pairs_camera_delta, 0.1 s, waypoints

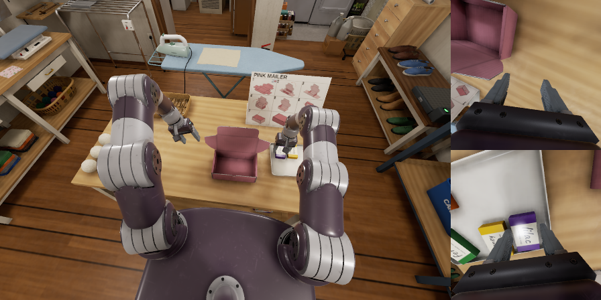R 301 2 960, 0 53 84, -99 -11 7, 57. L -166 -52 855, 30 50 81, -95 14 26, 65. Base. Camera 845, 0 -54 -84

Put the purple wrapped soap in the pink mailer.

R: position x=+0 y=+2 z=+3 rotation rx=-0.2 ry=+0.0 rz=-0.1 grip=-1 | L: position x=+0 y=+0 z=+0 | base forward=+0 left=+0 turn_left=+0.0
